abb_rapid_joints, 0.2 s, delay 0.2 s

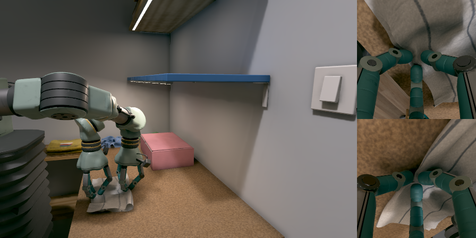R joints 98 17 -116 83 -97 84 29, 524 -79 13, -10 0 -100, -99 -14 10, 8, tips 0 -13 144, 9 6 143, -10 6 143. L joints 89 -1 -99 93 -122 97 73, 420 -97 14, 1 0 -100, 99 13 1, 14, tips 0 15 145, 13 -7 145, -13 -7 145. Torso joints 265. Base. Camera 529 -835 385, 23 96 -17, 97 -23 1
T_ROB_R: MoveAbsJ [98.4,16.5,-115.9,82.9,-97.4,83.6,28.5], vmax, fine, tool0;
T_ROB_R: g_MoveTo 8.1;
T_ROB_R: Set_thumb [0.0,-13.2,143.5];
T_ROB_R: Set_index [9.2,5.9,143.4];
T_ROB_R: Set_middle [-10.3,6.1,143.2];
T_ROB_L: MoveAbsJ [88.7,-1.0,-99.2,93.2,-122.3,96.9,72.9], vmax, fine, tool0;
T_ROB_L: g_MoveTo 14.1;
T_ROB_L: Set_thumb [0.0,15.4,145.5];
T_ROB_L: Set_index [13.1,-7.1,145.4];
T_ROB_L: Set_middle [-12.9,-7.4,145.4];
Set_torso [265.0];
Set_base [0.0,0.0,0.0];

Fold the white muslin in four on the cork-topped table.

T_ROB_R: MoveAbsJ [98.1,16.5,-116.0,83.0,-97.3,83.6,28.6], vmax, fine, tool0;
T_ROB_R: g_MoveTo 0.0;
T_ROB_R: Set_thumb [0.0,-6.1,140.5];
T_ROB_R: Set_index [-1.0,-0.8,137.7];
T_ROB_R: Set_middle [-0.1,0.0,138.1];
T_ROB_L: MoveAbsJ [88.4,-1.1,-99.4,93.1,-122.3,96.8,72.9], vmax, fine, tool0;
T_ROB_L: g_MoveTo 0.2;
T_ROB_L: Set_thumb [0.0,9.5,143.3];
T_ROB_L: Set_index [3.9,-2.1,141.8];
T_ROB_L: Set_middle [-5.2,-2.9,142.2];
Set_base [-0.2,0.1,0.0];
